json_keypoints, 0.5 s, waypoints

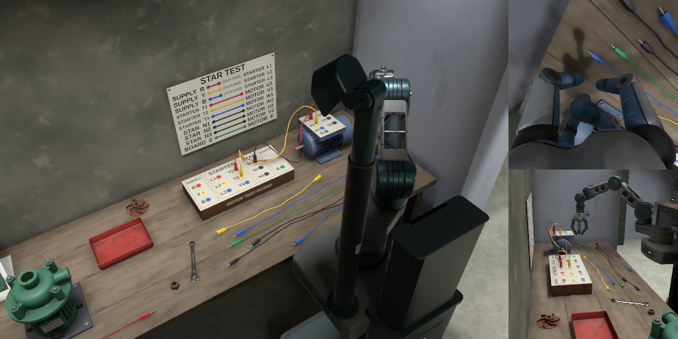R 516 -432 874, 3 -1 -100, 12 99 -1, 0, tips 0 -35 157, 20 0 157, 0 -23 98, -20 0 157. Base. Camera -532 624 2006, 67 -32 -67, -49 -87 -7
{"arm": {"points": [512.3, -430.2, 994.4, 514.9, -441.6, 874.6, 517.3, -421.8, 874.4], "thumb": [0.0, -34.9, 157.3], "index": [20.0, 0.0, 156.9], "middle": [0.0, -23.4, 97.9], "ring": [-20.3, 0.0, 157.4]}, "base": [0.0, 0.0, 0.000]}

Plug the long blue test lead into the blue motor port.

{"arm": {"points": [511.8, -437.8, 952.4, 512.8, -447.5, 832.4, 511.7, -427.5, 832.5], "thumb": [0.0, -34.3, 157.5], "index": [19.2, 0.0, 156.5], "middle": [0.0, -23.9, 97.9], "ring": [-19.8, 0.0, 157.2]}, "base": [0.0, 0.0, 0.001]}
